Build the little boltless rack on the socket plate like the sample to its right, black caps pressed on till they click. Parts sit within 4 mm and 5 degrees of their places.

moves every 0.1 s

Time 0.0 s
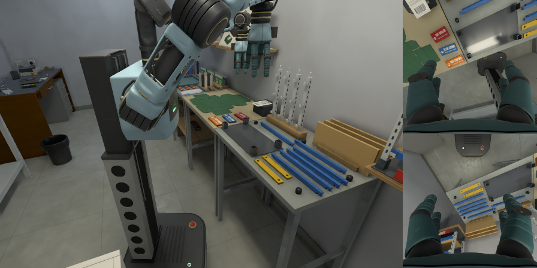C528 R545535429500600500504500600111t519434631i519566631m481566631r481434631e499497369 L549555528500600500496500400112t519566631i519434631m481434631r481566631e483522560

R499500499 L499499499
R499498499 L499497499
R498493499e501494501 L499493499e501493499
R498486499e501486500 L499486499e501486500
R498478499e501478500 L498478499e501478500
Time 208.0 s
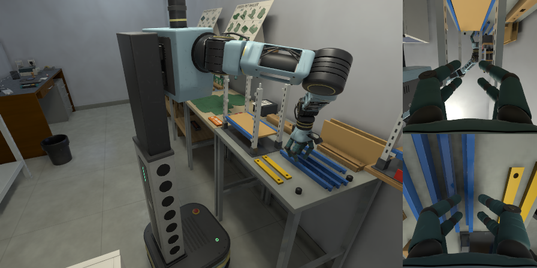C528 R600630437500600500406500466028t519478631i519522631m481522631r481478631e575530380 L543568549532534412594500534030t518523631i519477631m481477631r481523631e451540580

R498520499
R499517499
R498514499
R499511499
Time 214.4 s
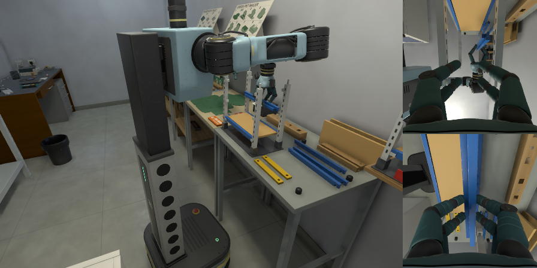C528 R575590495500600500594500535012t519486629i519514629m481515629r481486629e582518420 L543568549533534412594500534030t518523631i519477631m481477631r481523631e451540580

hold
R500499498
hold
hold
Rt500529484m500456463
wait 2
R502501497500502500500
R504502498500505500500
R505502500500506500500
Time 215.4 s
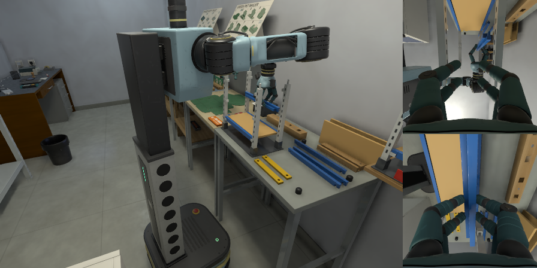C528 R576590495500600500594500533012t519485629i519514629m481515629r481486629e582518420 L543568549533534412594500534030t518523631i519477631m481477631r481523631e451540580

R505501504500505500500
R507500505500501500500
R508500505500498500500
R509501502501496500500
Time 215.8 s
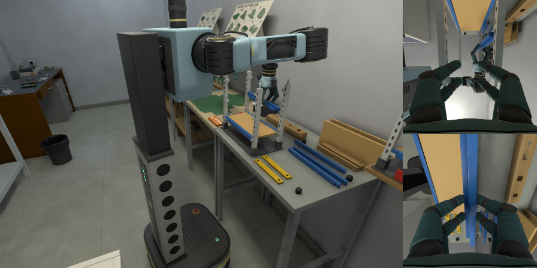C528 R578591496500600500595500530012t519485629i519514629m481515629r481486629e582519422 L543568549533534412594500534030t518523631i519477631m481477631r481523631e451540580

R508502500501496500500
R505504499
R502507498500498500500
R500509498
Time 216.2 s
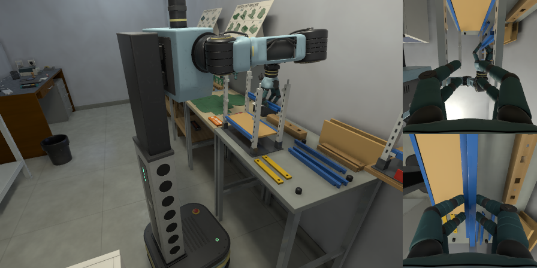C528 R580592497500600500594500533012t519485629i519514629m481515629r481486629e582520422 L543568549533534412594500534030t518523631i519477631m481477631r481523631e451540580

R500510499
R500507499
hold
hold
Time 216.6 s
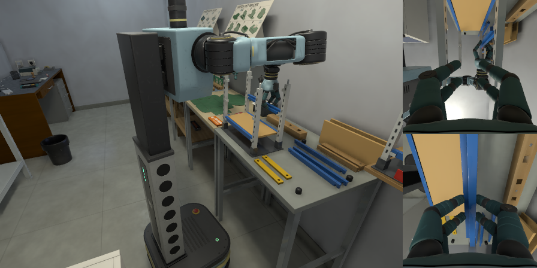C528 R580595497500600500594500534012t519485629i519514629m481515629r481486629e582521422 L543568549533534412594500534030t518523631i519477631m481477631r481523631e451540580

Rt500523488i500464475m500463474r500536475
Rt500508497i500486494m500486494r500514494
Rt500499500i500501500m500501500r500499500
Rt500497500i500503500m500503500r500497500
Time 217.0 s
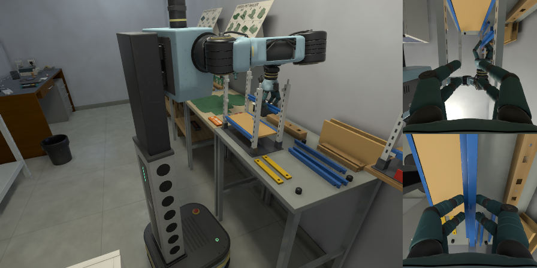C528 R580595497500600500594500534016t519484629i519516629m481516630r481484630e582521422 L543568549533534412594500534030t518523631i519477631m481477631r481523631e451540580

Ri500502500m500502500
hold
R499499499
R498490498
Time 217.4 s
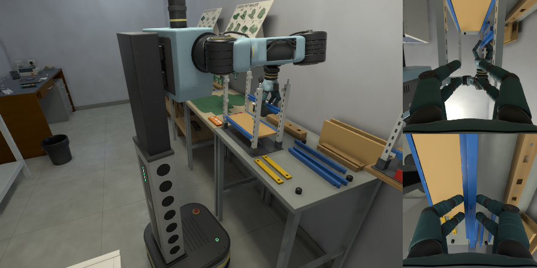C528 R580595497500600500594500534019t519482629i519518629m481518630r481482629e582521422 L543568549533534412594500534030t518523631i519477631m481477631r481523631e451540580

R498480497500502500500
R507469494500508500500
R519464491500517500500t500501500
R532463489500525500500t500500501i500501500m500501500r500499500
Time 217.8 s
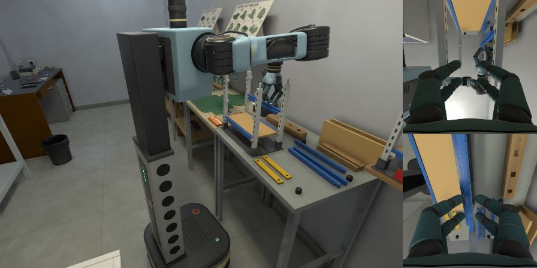C528 R584585495500600500597500523019t519482629i519518629m481518630r481482629e582517420 L543568549533534412594500534030t518523631i519477631m481477631r481523631e451540580

R540465488500531500500t500498501i500503501m500502501r500497501
R545467487500534500500t500497501m500503501
R546468487500535500500t500497501i500503501m500503501r500497501
R545468487500536499500
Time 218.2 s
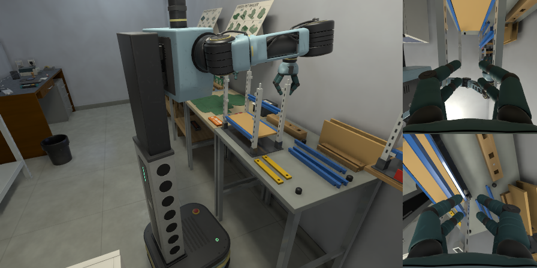C528 R599574491499600500599501484024t519480630i519520630m481520630r481480630e582514416 L543568549533534412594500534030t518523631i519477631m481477631r481523631e451540580

R545469487500536499500t500498501i500502501m500502501r500498501
R544469487500536499500
R544471486500536499500e498488509
R540477484500536500500
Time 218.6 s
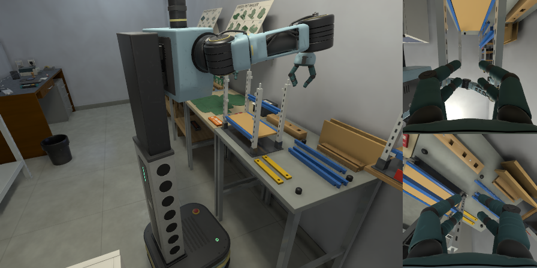C528 R614564487500600500584500445027t519478631i519522631m481522631r481478631e582510417 L543568549533534412594500535030t518523631i519477631m481477631r481523631e451540580

R536483483500536499500
R530494479500535499500
R524503477500535499500
R517515474500535500500
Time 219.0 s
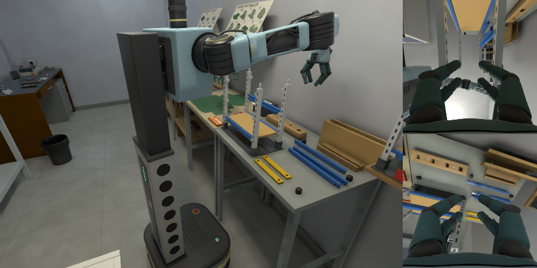C528 R624562481500600500554500416027t519478631i519522631m481522631r481478631e582509416 L543568549533534412594500534030t518523631i519477631m481477631r481523631e451540580

R511524471500536500500
R505533469500536500500
R500540468500536500500
R497544467500536500500
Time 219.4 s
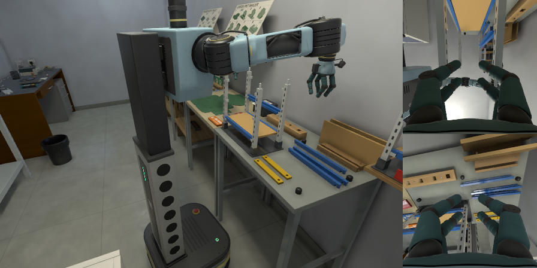C528 R626574471500600500515500401027t519478631i519522631m481522631r481478631e582513408 L543568549533534412594500534030t518523631i519477631m481477631r481523631e451540580

R496546466500536500500
R495547466499535500500e498512476
R495548466500535500500
R495548466500536500500
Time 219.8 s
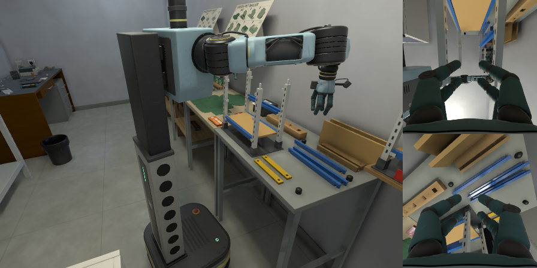C528 R625590460500600500474500403027t519478631i519522631m481522631r481478631e582517399 L543568549533534412594500534030t518523631i519477631m481477631r481523631e451540580

R496547466500536500500
R495547466500536500500
R495546466500536500500
R495546466500536500500
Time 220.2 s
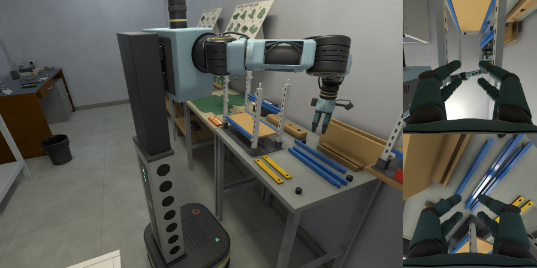C528 R623606449500600500437500422027t519478631i519522631m481522631r481478631e580522392 L543568549533534412594500534030t518523631i519477631m481477631r481523631e451540580

R496546467500535500500
R496545467500534500500
R496543470500532500500
R496535474500527500500
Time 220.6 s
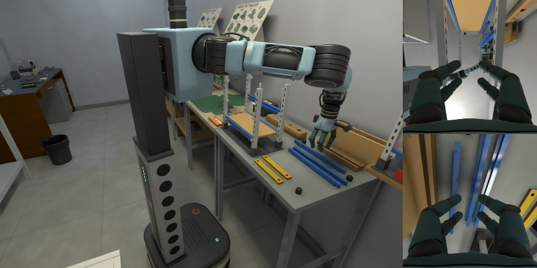C528 R622621438500600500412500452027t519478631i519522631m481522631r481478631e579528388 L543568549533534412594500534030t518523631i519477631m481477631r481523631e451540580

R497526481500520500500
R498515488500512499500
R498507494500506499500
hold
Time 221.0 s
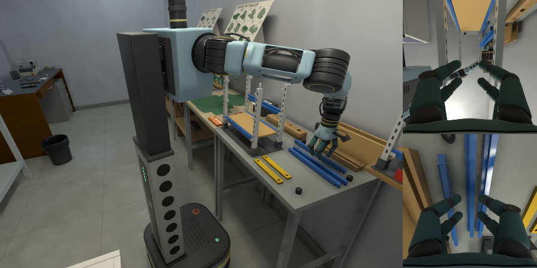C528 R622626434500600500406500465027t519478631i519522631m481522631r481478631e578530386 L543568549532534412594500534030t518523631i519477631m481477631r481523631e451540580

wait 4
R499499500
R499499501
hold
hold
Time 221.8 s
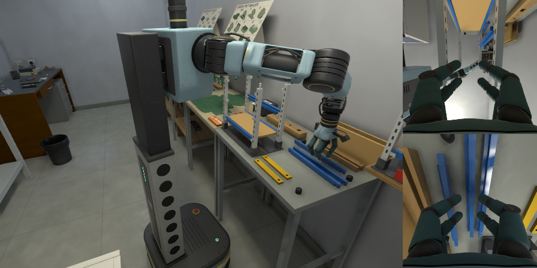C528 R622626435500600500406500465027t519478631i519522631m481522631r481478631e578530386 L543568549532534412594500534030t518523631i519477631m481477631r481523631e451540580

hold
R490496496500501500500t500501500i500499500m500499500r500501500
R481494493500502500500t500508497i500488496m500488496r500512496
R475492491500503500500t500503500i500497500m500497500r500503500
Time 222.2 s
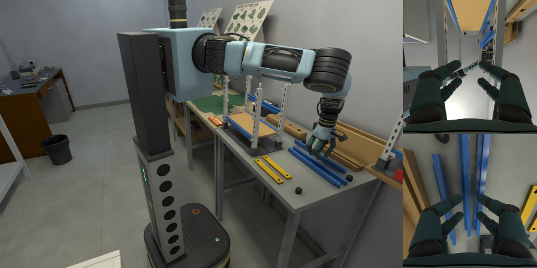C528 R618625433500600500406500466019t519482630i519517630m481517630r481483630e577530384 L543568549532534412594500534030t518523631i519477631m481477631r481523631e451540580

R475491491t500510497i500484495m500484495r500516495
R482494493t500498501i500502501m500502501r500498501
Ri500504501m500504501r500496501
Rt500495502
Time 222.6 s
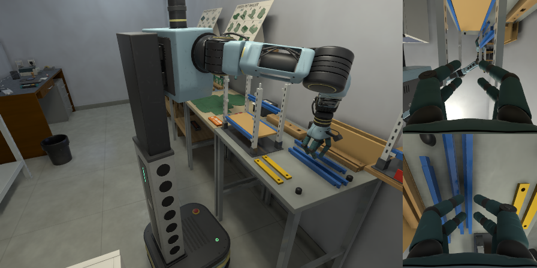C528 R613623431501600500405500468017t519482630i519516630m481516630r481484630e574528379 L543568549532534412594500534030t518523631i519477631m481477631r481523631e451540580

hold
R499499500i500502501r500498501
hold
R498502499
R498509499e503501506
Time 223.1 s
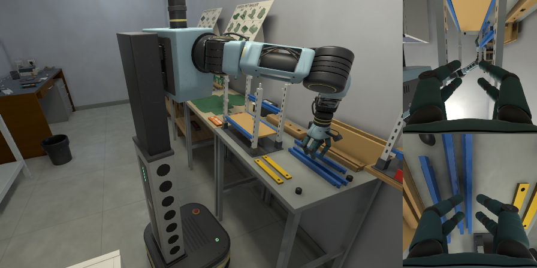C528 R613624431500600500405500468022t519481631i519519631m481519631r481481631e574528379 L543568549532534412594500534030t518523631i519477631m481477631r481523631e451540580

R498516499
R498521499
R497522499
R498520499
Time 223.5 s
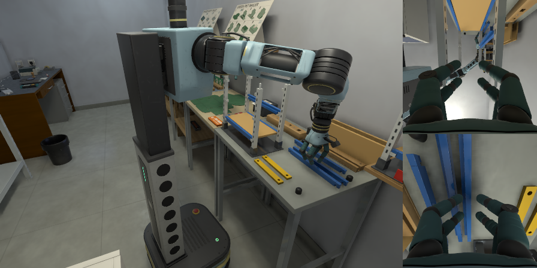C528 R613630431500600500405500468022t519481631i519519631m481519631r481481631e575530381 L543568549533534412594500535030t518523631i519477631m481477631r481523631e451540580

R498516499
R499513499
R499510500
hold
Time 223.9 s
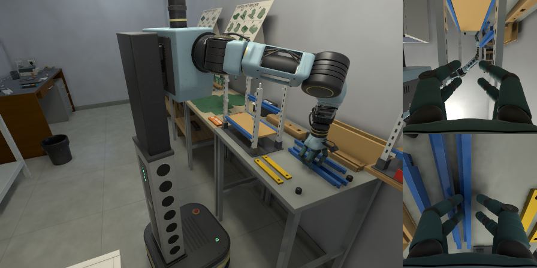C528 R612635431500600500405500468022t519481631i519519631m481519631r481481631e576532383 L543568549533534412594500534030t518523631i519477631m481477631r481523631e451540579

R499502500
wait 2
Rt500505500i500495500m500496500r500505500
hold
Rt500505500i500495500r500505500
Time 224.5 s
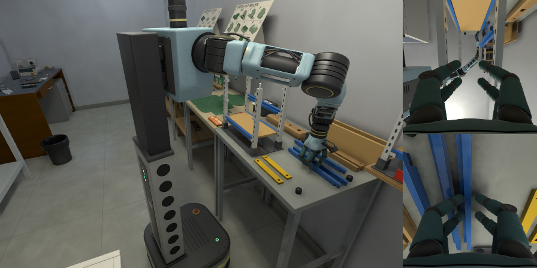C528 R612636431500600500405500468016t519484631i519516631m481517631r481484631e576533383 L543568549533534412594500534030t518523631i519477631m481477631r481523631e451540580

Rt500505500i500495500m500496500r500505500
Rt500505500i500495500m500496500r500505500
Rt500505500i500495500m500496500r500505500
Rt500501500i500500499m500501501r500503500
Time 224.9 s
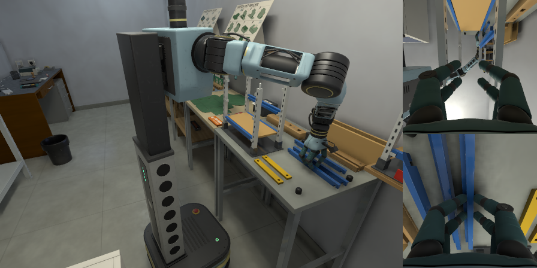C528 R612635431500600500405500468009t519488632i519513632m481514631r481488632e576533383 L543568549533534412594500534030t518523631i519477631m481477631r481523631e451540580

Rt500514493i500478489m500480491r500521490
Rt500527483i500461472m500463474r500537473
Rt500535474i500452456m500453458r500546456
R499495499i500454459m500456461
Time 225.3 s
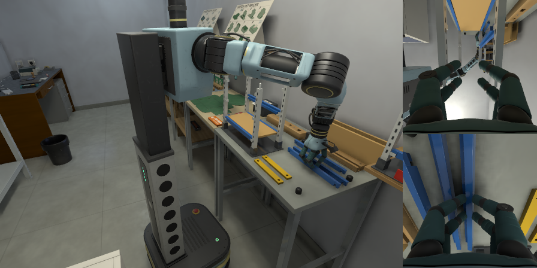C528 R612635431500600500405500468005t519488631i519509629m481509629r481488632e576533383 L543568549532534412594500534030t518523631i519477631m481477631r481523631e451540580

R499486499i500457462m500459464r500547455
R498473500i500458464m500459466
R495460499
R490450498
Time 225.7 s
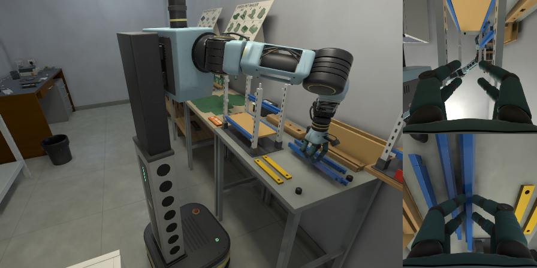C528 R612626431501600500405500468005t519488631i519509629m481509629r481488632e575530380 L543568549532534412594500534030t518523631i519477631m481477631r481523631e451540580

R484442497
R479437497
R477434496
R476434496r500547453
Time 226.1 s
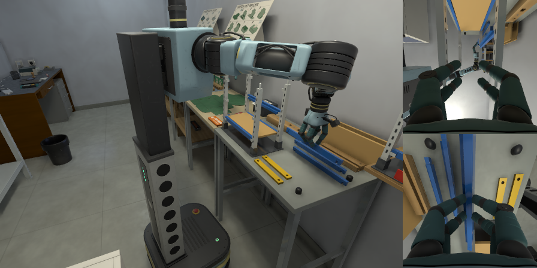C528 R606608430501600500405501468005t519488631i519509629m481509629r481488632e569524370 L543568549532534412594500534030t518523631i519477631m481477631r481523631e451540580

R475434496
R475434496
R475434496
R474435498500499501500
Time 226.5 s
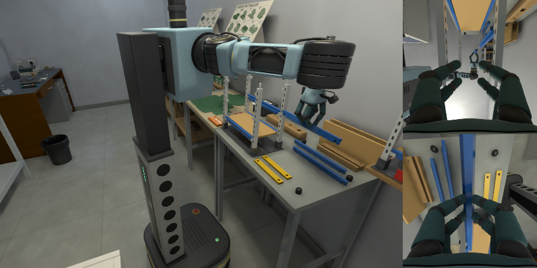C528 R598586429501600500405501468005t519488631i519509629m481509629r481488632e562521362 L543568549532534412594500534030t518523631i519477631m481477631r481523631e451540579

R473436503
R471440512t500536473i500458465m500460467
R468446524e511482513
R466457536499499501500
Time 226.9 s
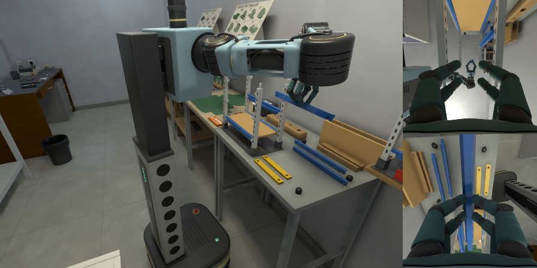C528 R588564434501600501406501467005t519488631i519509629m481509629r481488632e561518361 L543568549532534412594500534030t518523631i519477631m481477631r481523631e451540579

R466469547
R467481555
R468490560
R469496563e529475558
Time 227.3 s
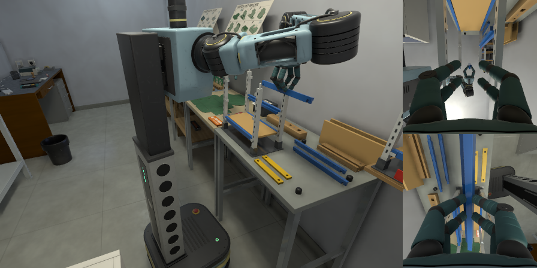C528 R578558452501600499406501467005t519488631i519509629m481509629r481488632e571510374 L543568549532534412594500534030t518523631i519477631m481477631r481523631e451540580

R469499564i500458467m500460468r500547452e525477562
R469500564e520479566
R469500564501499501500
R469500564
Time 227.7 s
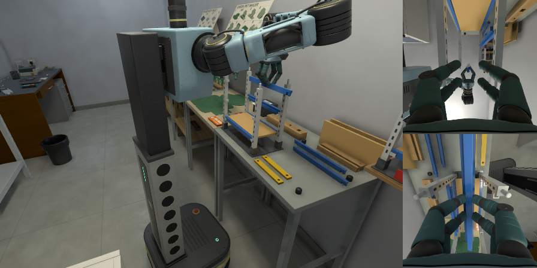C528 R568558474500600499406500466005t519488631i519510629m481509629r481488632e578503396 L543568549532534412594500534030t518523631i519477631m481477631r481523631e451540580

R469500564
R470506561
R472516557
R477530545
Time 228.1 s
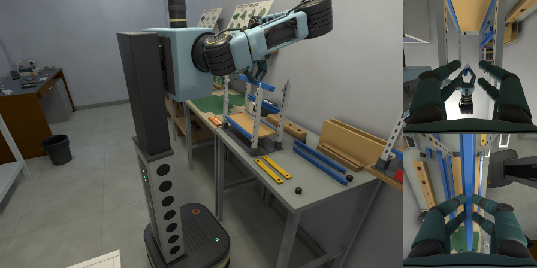C528 R559561494500600499406500466005t519488631i519510629m481509629r481488632e579500418 L543568549532534412594500534030t518523631i519477631m481477631r481523631e451540580

R483546527t500536472r500547450
R486555510e501520521
R484556498
R482549493
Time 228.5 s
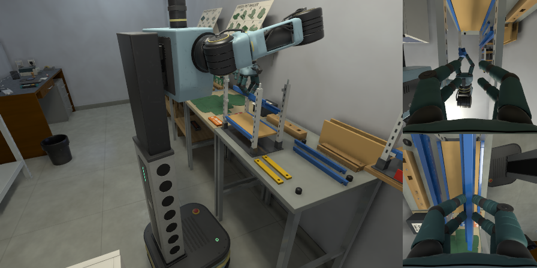C528 R554579498500600499406500466005t519488631i519510629m481509629r481488632e579506428 L543568549532534412594500534030t518523631i519477631m481477631r481523631e451540580

R481538492
R484525494
Ri500459468m500460469
hold
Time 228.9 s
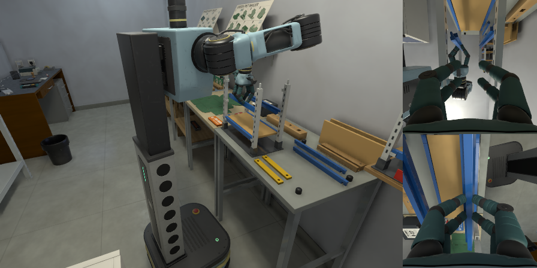C528 R550587497500600500406500466005t519488631i519510629m481509629r481488632e580510430 L543568549533534412594500534030t518523631i519477631m481477631r481523631e451540580

R499501498
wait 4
R500499498
Ri500459470m500460470r500547449
hold
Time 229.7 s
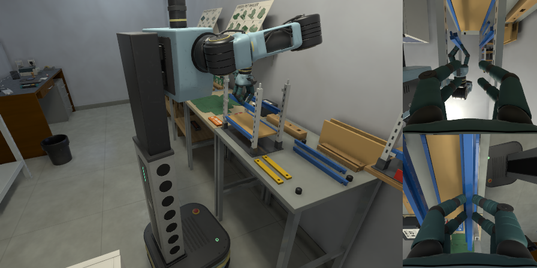C528 R550587497500600500406500466005t519489631i519510629m481510629r481488632e580510429 L543568549533534412594500534030t518523631i519477631m481477631r481523631e451540580

hold
R499500498502499496500i500457467m500459468
R499500497503499493500
R498500497504499489500
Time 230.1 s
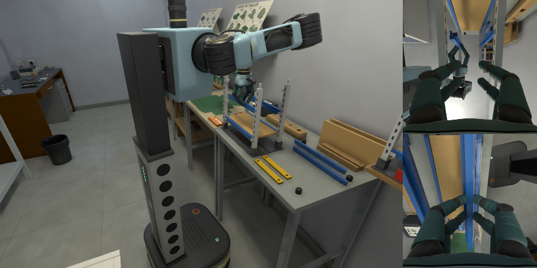C528 R550587496505600502406505465005t519490630i519511630m481511630r481489631e579510429 L543568549532534412594500534030t518523631i519477631m481477631r481523631e451540580

R498501497505499487500
R497500497505499487500
R497500498505500488500
R496500499503502492500
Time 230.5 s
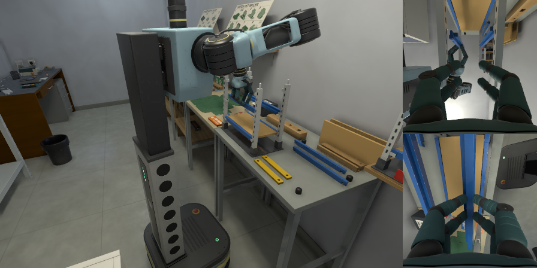C528 R550587496519598507408520465005t519490630i519511630m481511630r481489631e578507432 L543568549532534412594500534030t518523631i519477631m481477631r481523631e451540580

R494500499501504496500r500547448
R493501496500505499500
R493501493500504500500
R492501492500501500500
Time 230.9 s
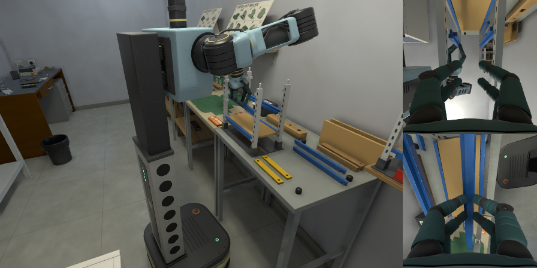C528 R548588495521597507407522470005t519490630i519511630m481511630r481489631e577506434 L543568549532534412594500534030t518523631i519477631m481477631r481523631e451540580

R492500493500498500500
R492501495500496500500
R493502497500495500500
R495505498
